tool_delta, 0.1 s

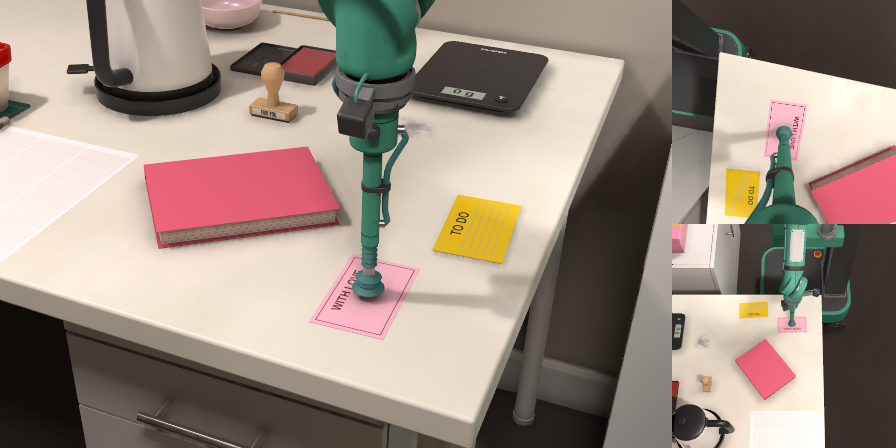R 40 551 761, 0 100 0, -100 0 5, 0. Camera 1300, 1 53 85, 100 -1 0

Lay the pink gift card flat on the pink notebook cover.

R500500507500500500500
